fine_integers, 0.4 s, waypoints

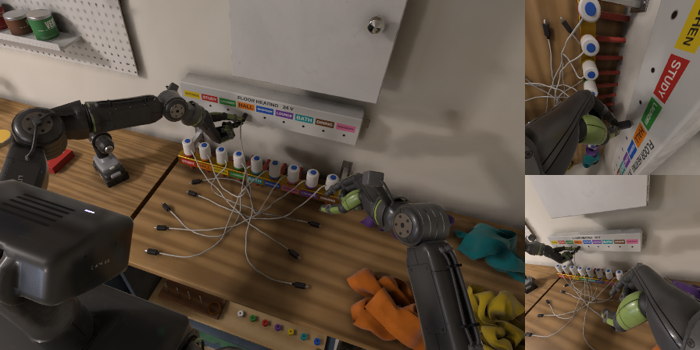R 436 -280 311, 1 72 -69, 100 0 2, 15, tips 15 26 124, 15 68 126, 6 43 75, -10 40 66, -22 39 60. L 705 36 246, 70 -71 -8, 1 -9 100, 0, tips 13 -42 124, 16 -57 127, 7 -44 69, -10 -41 61, -21 -40 55. Base. Camera -59 -299 875, 66 22 -72, 33 -94 1
43572,-28015,31096,-17435,-17598,-7603,1524,1504,2560,12401,1490,6828,12569,630,4338,7461,-972,4014,6633,-2150,3927,5995,70514,3629,24650,15783,5916,6304,0,1300,-4161,12450,1577,-5669,12658,659,-4360,6924,-984,-4074,6128,-2144,-4049,5517,0,0,0

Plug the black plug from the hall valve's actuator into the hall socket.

43569,-28021,31095,-17437,-17704,-7518,1527,1515,2535,12405,1538,6798,12490,587,4333,7473,-977,4021,6538,-2135,3927,6004,71749,3754,25092,15678,5960,6347,0,1601,-4989,12208,1792,-4465,12265,657,-4358,6910,-997,-4002,6124,-2113,-4047,5504,3,-43,0
